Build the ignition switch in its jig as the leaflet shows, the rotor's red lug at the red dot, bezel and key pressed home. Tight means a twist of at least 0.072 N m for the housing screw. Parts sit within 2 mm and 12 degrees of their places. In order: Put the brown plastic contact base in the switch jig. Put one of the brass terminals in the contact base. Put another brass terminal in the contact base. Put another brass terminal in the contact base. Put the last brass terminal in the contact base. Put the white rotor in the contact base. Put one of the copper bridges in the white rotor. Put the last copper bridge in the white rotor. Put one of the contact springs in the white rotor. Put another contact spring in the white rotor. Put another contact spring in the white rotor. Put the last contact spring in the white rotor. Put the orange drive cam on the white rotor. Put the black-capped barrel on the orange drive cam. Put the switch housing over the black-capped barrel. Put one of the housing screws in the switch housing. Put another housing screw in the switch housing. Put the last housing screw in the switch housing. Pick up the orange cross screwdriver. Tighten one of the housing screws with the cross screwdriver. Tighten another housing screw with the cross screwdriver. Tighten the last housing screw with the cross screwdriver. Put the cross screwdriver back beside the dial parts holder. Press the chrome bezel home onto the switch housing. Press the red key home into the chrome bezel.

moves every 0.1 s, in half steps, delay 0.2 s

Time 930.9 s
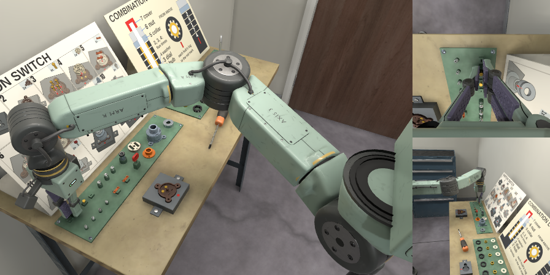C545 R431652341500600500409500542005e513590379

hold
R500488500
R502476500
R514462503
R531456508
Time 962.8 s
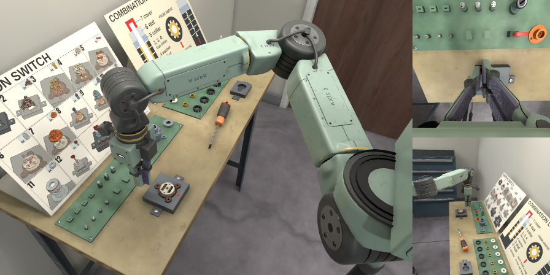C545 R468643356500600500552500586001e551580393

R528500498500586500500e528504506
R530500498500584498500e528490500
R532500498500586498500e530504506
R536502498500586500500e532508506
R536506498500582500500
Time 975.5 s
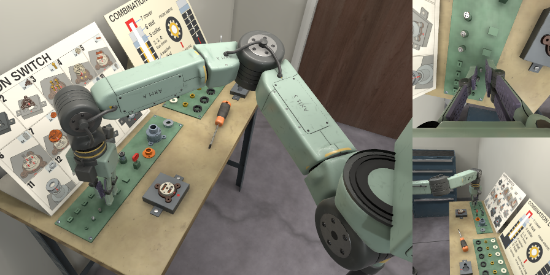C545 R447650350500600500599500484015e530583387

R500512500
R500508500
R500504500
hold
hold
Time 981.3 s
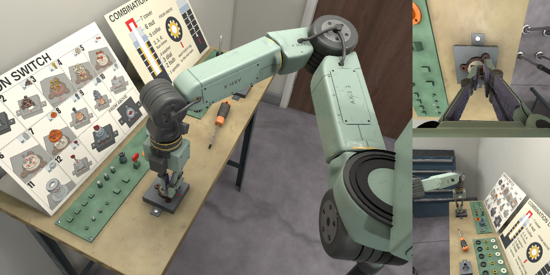C545 R484648355500600500591500460010e566577393

R467468484500450500505
R455478479500430500500e444520503
R453490479500418500500
R453498479500414500500
R457500481502414500500
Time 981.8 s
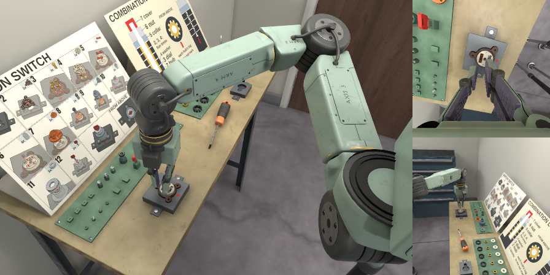C545 R479642353500600500599500489015e560577393

R461500482502414500500
R461500482500412500500
R463500484500412500500
R463500484500414502500
R465500484500414502500
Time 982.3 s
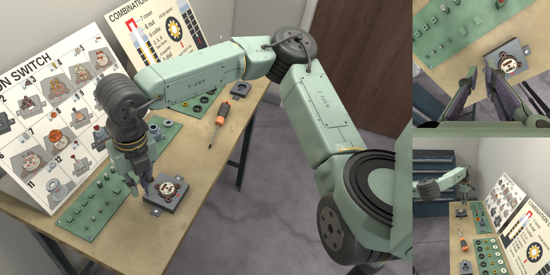C545 R467641348500600500579500562015e545584393

R465500484500414500500e459524492
R465500484500414500500e457526491
R465502484500414500500
R463500484500414502500
R463500482500416502500
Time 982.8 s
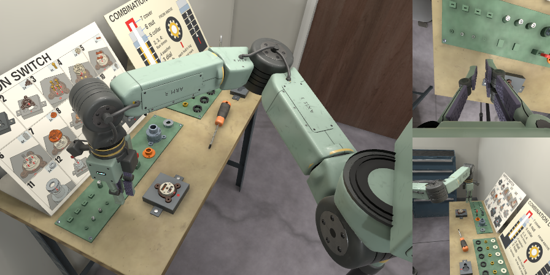C545 R458641344500600500514500599015e535590391

R461502482500414500500
R459508481502412500500
R457516481502414500500
R457524481500418502500
R467534486500434502500
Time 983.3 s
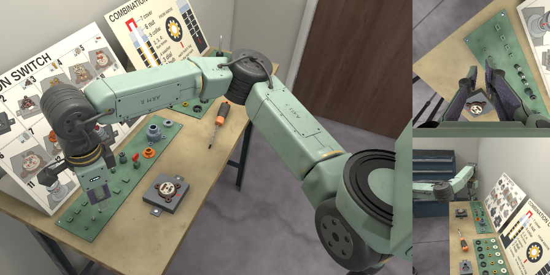C545 R448642339500600500441500581015e524593387

R482540493500454500500
R494526498500476500500
R498510498
R500500500500498502500
R500500500
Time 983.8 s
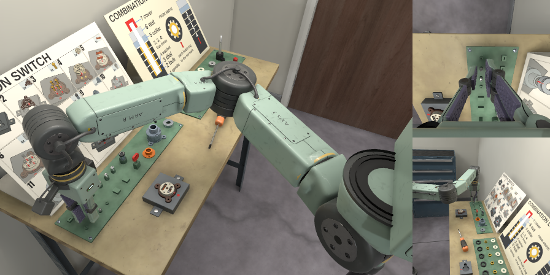C545 R441650336500600500409500541015e517599384

hold
hold
R500506500
R500512500
R500514500
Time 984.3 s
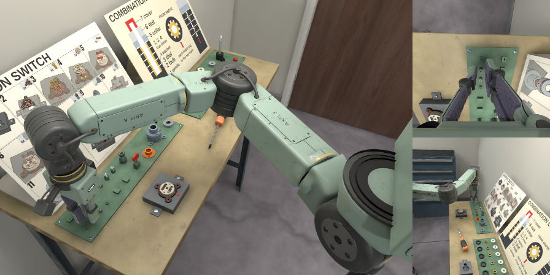C545 R441650336500600500409499540015e517599384

R500510500
R502506500
R500504500
hold
hold
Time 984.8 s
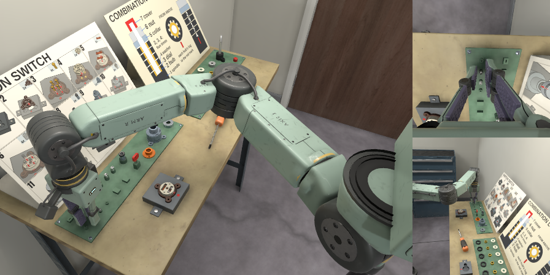C545 R441652336500600500409500541015e518600384

R500500500
hold
R500500500500500500485
hold
hold
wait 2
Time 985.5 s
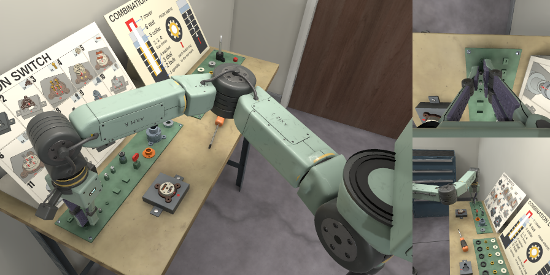C545 R441653336500600500409500541005e517600384

hold
hold
hold
hold
hold
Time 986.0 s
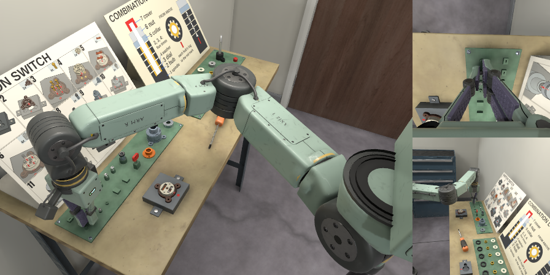C545 R441653336500600500409500541004e517600384

R500488500
R502476502
R512462505
R527456514
R550464527e546490525
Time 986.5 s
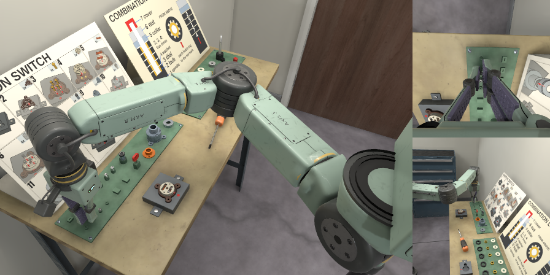C545 R441649336499600500409499541004e518599384

R572478538e566502536
R585492545
R589498549e594484536
R589500547e600472530
R589502547e604478526
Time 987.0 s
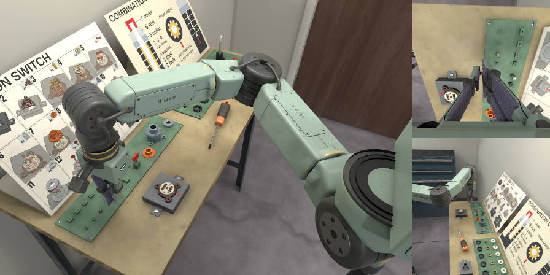C545 R457643345499600500409499541004e531597391

R583504543e593500520
R568508538
R548516527
R529520514
R512516505
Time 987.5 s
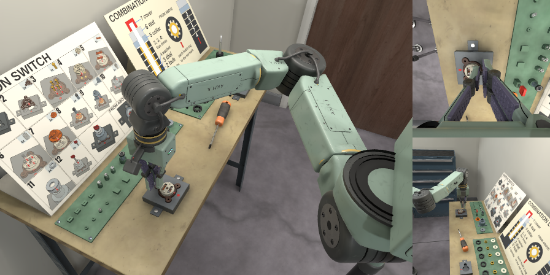C545 R478644356499600500409499541004e556595397

hold
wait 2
R500502500
R500504500500502500500
R500508500
R500508500500502500500
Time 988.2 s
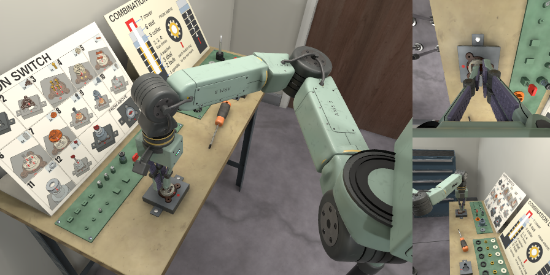C545 R480647357500600500409500541004e560596398

R500506500
R500504500
R500504500
R500504500
R500504500
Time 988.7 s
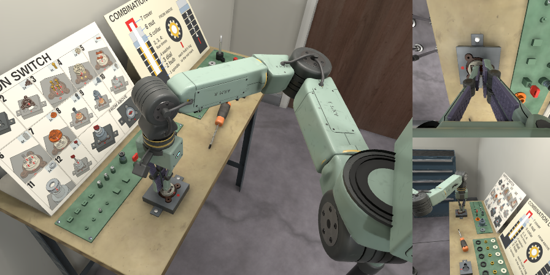C545 R480648357500600500409500542004e560597398

R500504500
hold
R500502500
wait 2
R500500500
R500498500500500500510
R500498500500500500504
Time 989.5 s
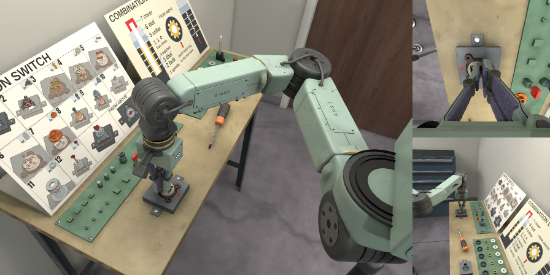C545 R480649357500600500409500542004e560597398

hold
hold
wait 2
R500488500
R498476498
R480466493
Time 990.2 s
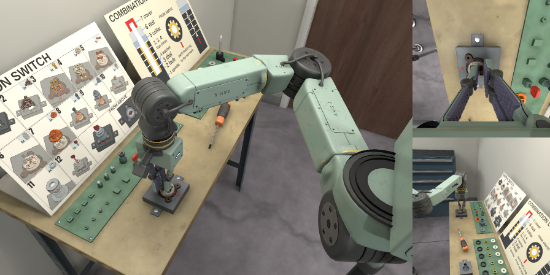C545 R480648357500600500409500542010e560597398

R457466487500500500505
R430478476
R410492467
R400502464
R400506464
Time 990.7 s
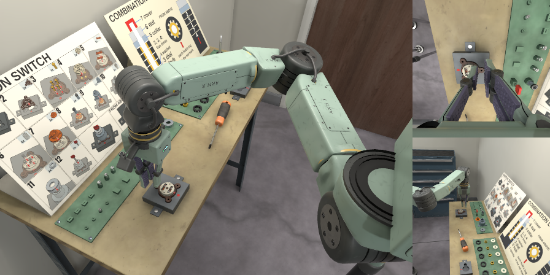C545 R470641353500600500409500542015e546592395

R406516468
R420530473
R449540483
R475538491
R492526498
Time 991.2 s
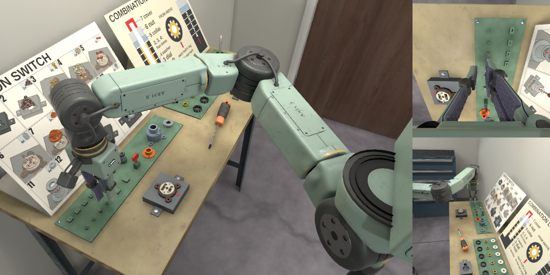C545 R448644346501600500409501542015e527592388

hold
hold
hold
R502506500
R500512500
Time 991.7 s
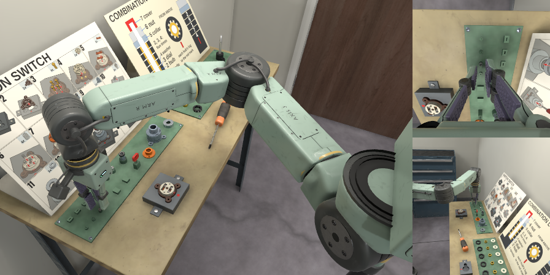C545 R445650345500600500409500542015e524595387

R500514500
R500512500
R500508500
R500504500
R500502500
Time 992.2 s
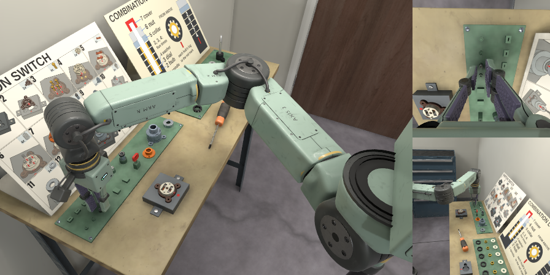C545 R445652345500600500409500542015e524596388

hold
hold
hold
R500500500500500500485
hold
hold
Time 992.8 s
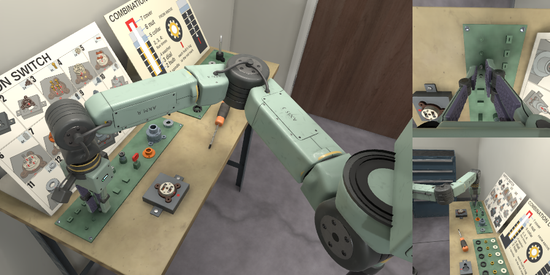C545 R445653345500600500409500542015e525597388

hold
hold
hold
hold
hold
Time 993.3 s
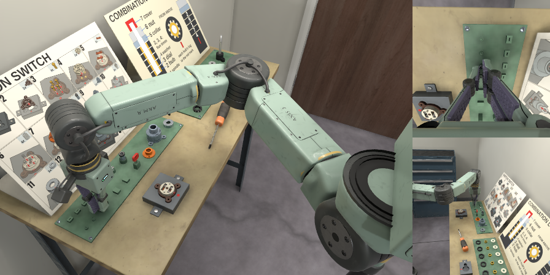C545 R445653345500600500409500542004e525597388

hold
hold
R500488500
R502474500
R514460505
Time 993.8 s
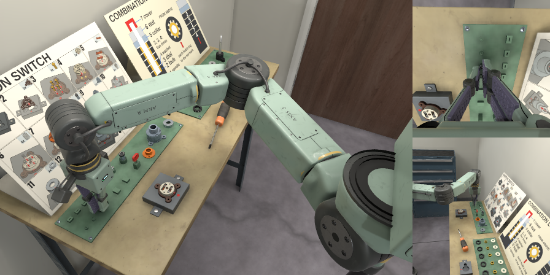C545 R445653345500600500409500542004e525597388

R531454512
R559464522
R584480529
R600492536
R602498536e596514530
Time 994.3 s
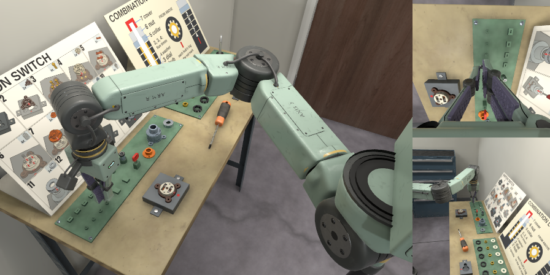C545 R451644347499600500409499542004e531592390

R594504532e594516524
R582508529
R561516522
R537522514
R516518507
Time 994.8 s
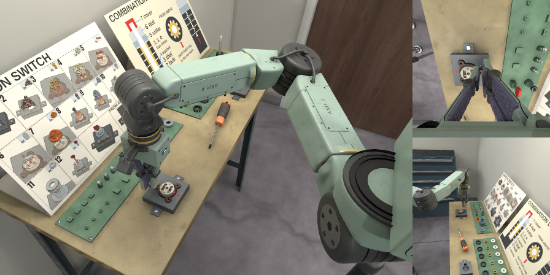C545 R476643355499600500409499542004e556594397

R504508502
hold
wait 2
R500502500
R500506500
R500508500
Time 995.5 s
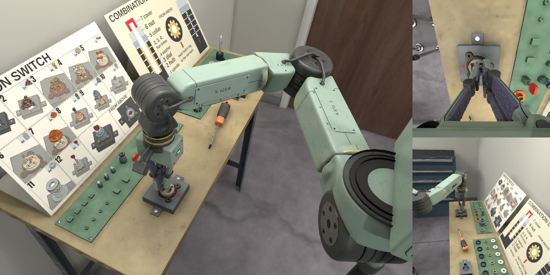C545 R480647357500600500409500542004e561596398

R500506500
R500506500
hold
R500504500
R500504500
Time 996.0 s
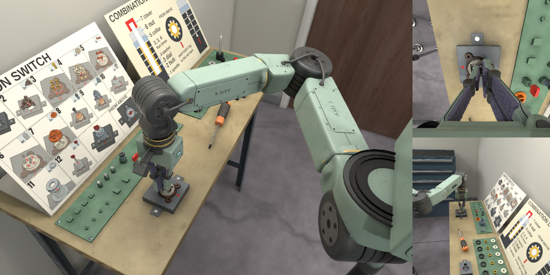C545 R480648357500600500409500542004e561597398

R500504500
R500504500
R500502500
hold
R500500500
hold
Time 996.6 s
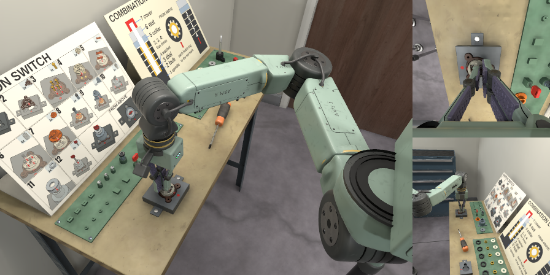C545 R480649357500600500409500542004e561597398

hold
hold
R500498500500500500510
R500498500500500500504
hold
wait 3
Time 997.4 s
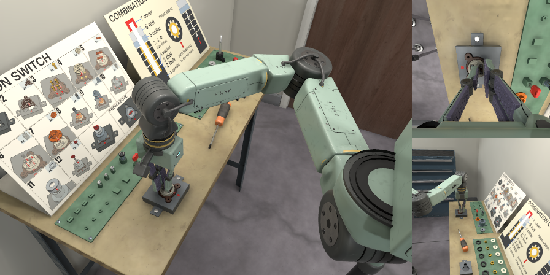C545 R480648357500600500409500542010e561597398

R500488500
R500476502
R493462516
R484458535500500500522
R474470560
R465486582
R458498595500502500500
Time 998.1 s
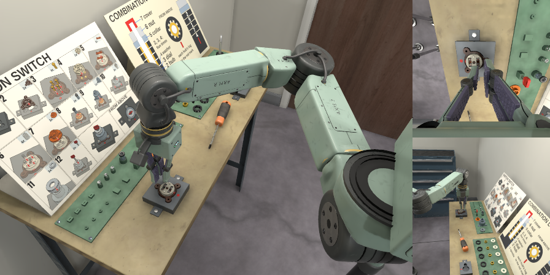C545 R479642360500600500409500542010e561594398

R460504595
R463518586
R470532570
R481540543
R489538523
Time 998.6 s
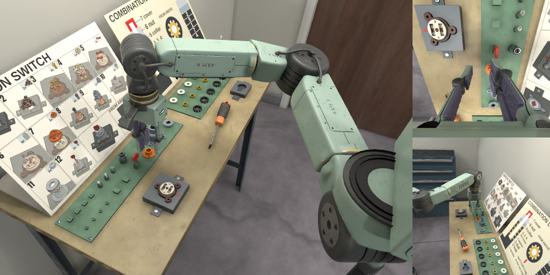C545 R469641383500600499410501543032e557595398

R494524506
hold
hold
hold
R500508500
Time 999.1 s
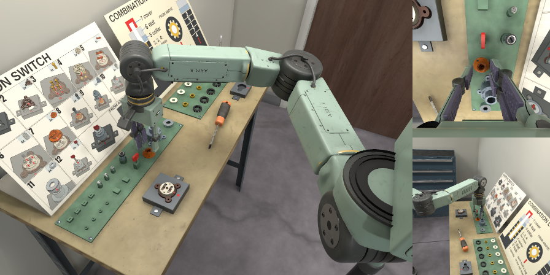C545 R467648389500600500409500543032e556598398

R500516500
R500518500
R500516500
R500512500
R500508500
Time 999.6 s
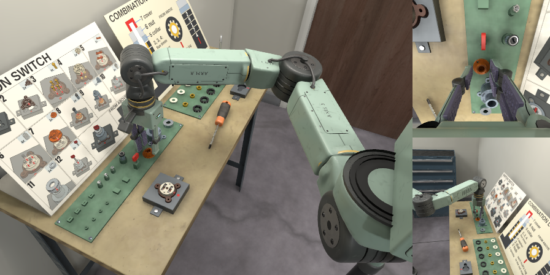C545 R467651389500600500409500542032e556600398

R500504500
R500502500
hold
hold
R500500500500502500468
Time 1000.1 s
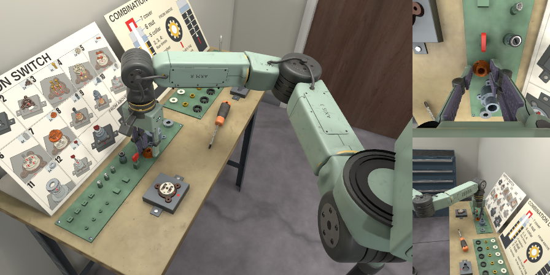C545 R467653389500600500409500542032e556600398

hold
hold
hold
hold
hold
hold
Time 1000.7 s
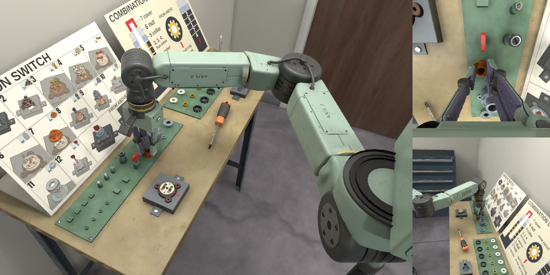C545 R467653389500600500410500543018e556600398

hold
hold
hold
hold
hold
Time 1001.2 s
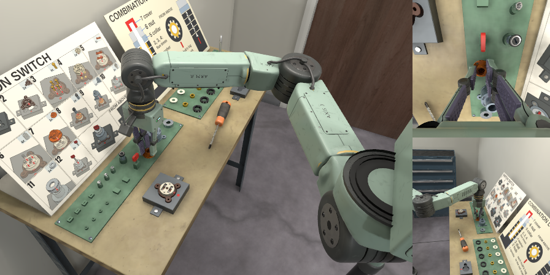C545 R467653389500600500410500543017e556600398

R500490500
R500478498
R503460492500506500500
R511448479500514500500
R523448452500528500500
R537460424500542498500
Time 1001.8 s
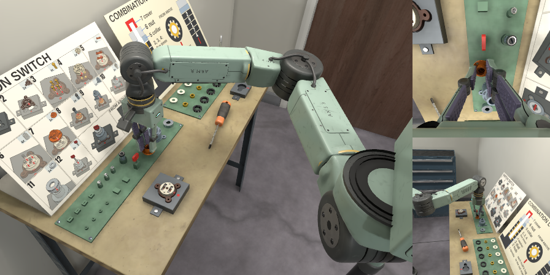C545 R467646387500600500412500547017e557597398

R544480407500552498500
R546492401498556500500
R544500407498550500500
R541506417498540498500e510492499
R530516440498526498500
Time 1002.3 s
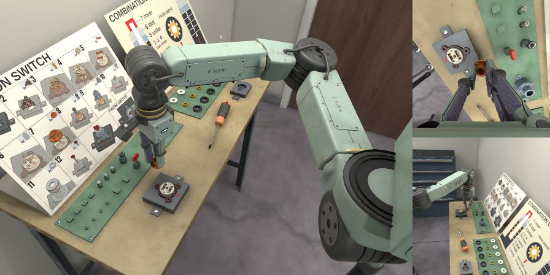C545 R477640367499600501436499577017e561591397

R518522463498514500500
R507518484498506500500
R502508494
hold
hold
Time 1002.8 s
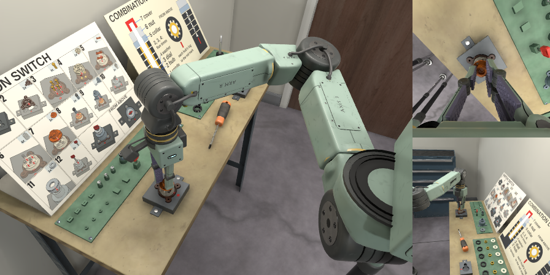C545 R482643356500600500450500587017e563590397

hold
R500504500
R500508502
R500510500
R500508500
R500506500
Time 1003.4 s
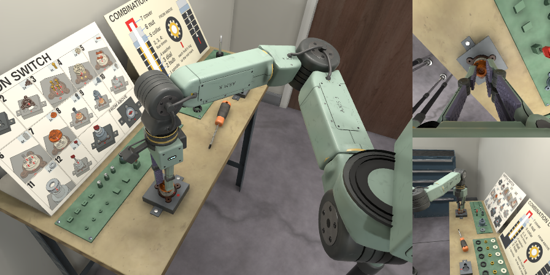C545 R482645356500600500450500587017e562591397

R500506500
R500506500
hold
R500504500
hold
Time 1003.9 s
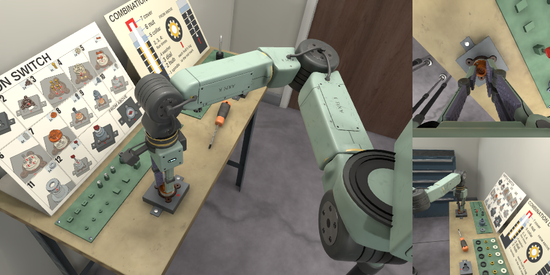C545 R482646356500600500450500587017e562592397

hold
hold
R500500500500500500510
R500498500
hold
hold
